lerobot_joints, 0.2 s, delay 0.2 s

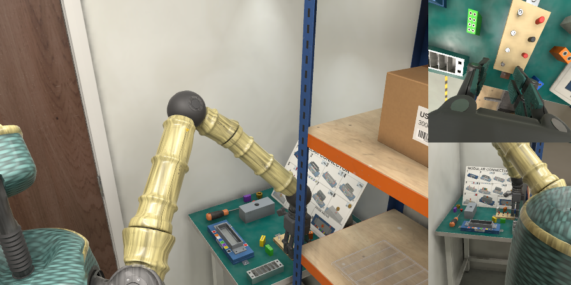R joints 130 14 -58 110 54 -44 64, 455 -726 52, 0 0 -100, 34 -94 0, 50. Torso joints 562. Camera -611 -378 1009, 90 -6 -43, -10 -99 -6
{"j1.pos": 130.3, "j2.pos": 14.0, "j3.pos": -57.6, "j4.pos": 110.1, "j5.pos": 54.4, "j6.pos": -43.6, "j7.pos": 63.9, "grip.pos": 44, "t1.pos": 561.8}

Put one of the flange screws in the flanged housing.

{"j1.pos": 130.0, "j2.pos": 14.5, "j3.pos": -57.3, "j4.pos": 109.8, "j5.pos": 54.5, "j6.pos": -43.2, "j7.pos": 63.7, "grip.pos": 16, "t1.pos": 561.8}
